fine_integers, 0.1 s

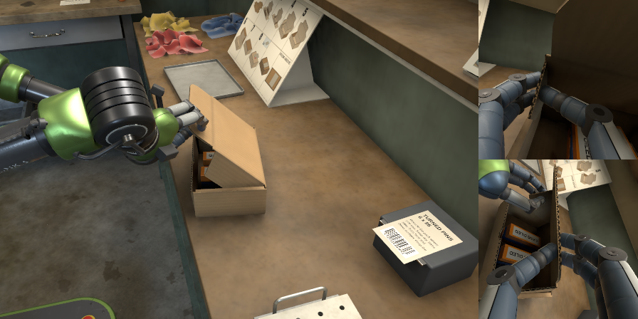R 509 -61 183, 65 68 -35, 54 -9 84, 0, tips 0 -8 144, 12 8 146, -12 5 145. L 576 73 115, 99 -9 6, -10 -99 13, 0, tips 0 -13 136, 12 -24 147, -12 -28 146. Base. Camera 436 -660 554, 20 78 -60, 97 -25 0
50897,-6058,18276,14094,20002,16878,0,0,-782,14422,1152,785,14650,-1152,501,14539,57557,7311,11499,20487,407,21610,0,0,-1317,13643,1151,-2425,14663,-1151,-2791,14631,0,0,0

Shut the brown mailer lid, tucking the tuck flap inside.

53129,-6800,18302,13026,21397,17269,0,0,1060,13459,1152,-1015,13751,-1152,-756,13958,57468,7302,11420,20463,381,21565,0,0,-2586,12629,1151,-301,13858,-1151,-845,14046,-11,11,2
